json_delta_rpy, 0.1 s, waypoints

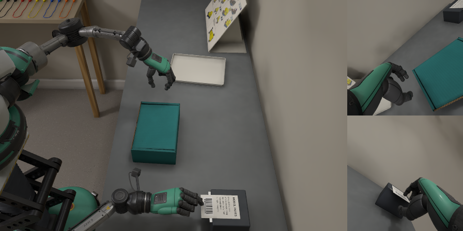R 723 -153 77, 78 3 -63, 63 2 78, 18, tips 15 24 124, 15 70 125, 7 44 75, -10 40 66, -21 39 59. L 573 296 154, -4 0 -100, -100 0 4, 36, tips 15 -21 124, 24 -72 125, 6 -72 125, -10 -40 66, -21 -39 60. Base. Camera 699 -610 973, -6 68 -73, 100 7 -1

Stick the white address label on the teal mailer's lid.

{"right": {"position": {"x": 16.5, "y": -0.3, "z": -0.8}, "grip": 0.11, "thumb": {"thumb_x": 0.0, "thumb_y": 6.1, "thumb_z": 0.1}, "index": {"index_x": 0.1, "index_y": -5.1, "index_z": 0.0}, "middle": {"middle_x": -0.1, "middle_y": -0.8, "middle_z": -0.5}, "ring": {"ring_x": -0.9, "ring_y": 0.1, "ring_z": 0.0}, "little": {"little_x": 0.5, "little_y": -0.1, "little_z": 0.0}}, "left": {"position": {"x": -0.1, "y": 0.0, "z": -0.3}, "rotation": {"roll": 0.4, "pitch": -0.4, "yaw": -0.5}, "thumb": {"thumb_x": 0.1, "thumb_y": 0.1, "thumb_z": 0.0}, "index": {"index_x": -0.2, "index_y": 0.4, "index_z": 0.0}, "middle": {"middle_x": 0.0, "middle_y": -0.1, "middle_z": 0.0}, "ring": {"ring_x": -0.1, "ring_y": -0.2, "ring_z": -0.8}, "little": {"little_x": -0.2, "little_y": -0.5, "little_z": -0.5}}, "base": {"forward": 0.0, "left": -0.1, "turn_left": 0.0}}
